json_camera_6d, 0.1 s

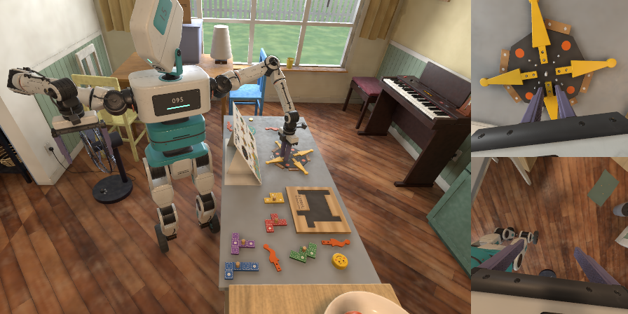R -543 -8 936, -3 78 62, -90 25 -36, 128. L 283 -3 1448, -3 78 62, 40 58 -71, 30. Base. Camera 917, 3 -78 -62
{"right": {"position": [-0.543, -0.008, 0.936], "rotation": [0.432, 0.575, -0.695, -0.901, 0.246, -0.357], "gripper": 0.128}, "left": {"position": [0.283, -0.003, 1.448], "rotation": [0.917, -0.226, 0.328, 0.397, 0.582, -0.709], "gripper": 0.030}, "base": [0.000, 0.000, 0.000]}

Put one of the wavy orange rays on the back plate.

{"right": {"position": [-0.543, -0.008, 0.936], "rotation": [0.432, 0.574, -0.695, -0.901, 0.246, -0.357], "gripper": 0.128}, "left": {"position": [0.284, -0.034, 1.443], "rotation": [0.927, -0.212, 0.309, 0.374, 0.588, -0.718], "gripper": 0.030}, "base": [0.000, 0.000, 0.000]}
